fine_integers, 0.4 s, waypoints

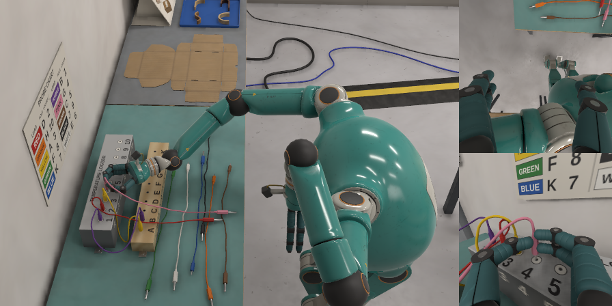R 794 -31 128, 86 51 1, 51 -86 0, 2, tips 0 -12 129, 12 6 131, -12 9 131. L 224 291 350, 0 0 -100, 0 -100 0, 126, tips 0 75 145, 12 -74 147, -12 -74 147. Base. Camera 348 1209 1449, 3 -73 -69, -100 -4 0
79400,-3145,12845,-19081,-5252,-19294,177,0,-1155,12917,1152,606,13098,-1151,857,13066,22382,29079,34986,31366,8,-56,12610,0,7513,14545,1151,-7406,14655,-1151,-7406,14654,0,0,0

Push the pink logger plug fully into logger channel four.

79404,-3139,11495,-19082,-5245,-19296,26,0,812,11411,1152,-1099,11882,-1151,-859,11945,22391,29075,34960,31364,7,-56,12610,0,7515,14544,1151,-7406,14654,-1151,-7406,14654,0,15,1
